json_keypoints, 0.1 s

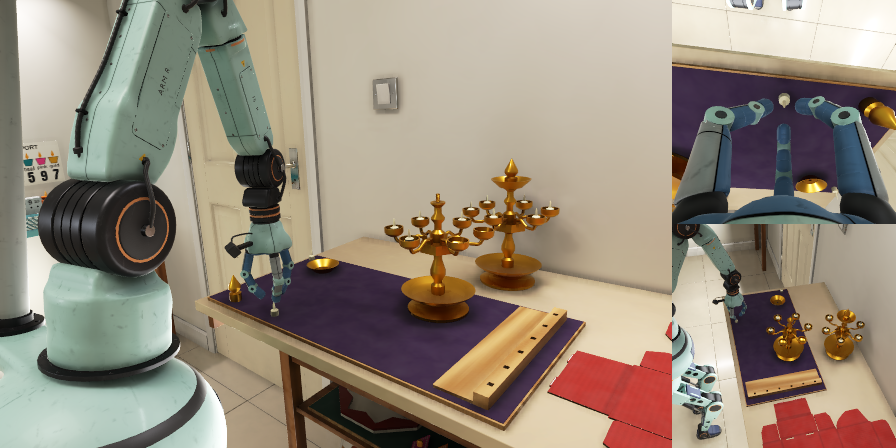R 295 68 61, 0 0 -100, 49 87 0, 30, tips 0 -23 146, 20 12 146, -20 11 146. Base. Camera -299 -571 418, 76 60 -25, 60 -79 -6
{"arm": {"points": [295.3, 67.7, 181.2, 283.1, 45.6, 61.2, 307.5, 89.5, 61.1], "thumb": [0.0, -22.9, 146.1], "index": [20.3, 11.7, 146.5], "middle": [-20.1, 11.3, 146.4]}, "base": [0.0, 0.0, 0.000]}

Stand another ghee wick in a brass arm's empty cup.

{"arm": {"points": [295.2, 67.7, 166.6, 284.8, 49.4, 46.7, 305.3, 85.6, 46.6], "thumb": [0.0, -19.0, 146.1], "index": [16.4, 9.7, 146.5], "middle": [-16.2, 9.4, 146.4]}, "base": [0.1, 0.0, 0.000]}
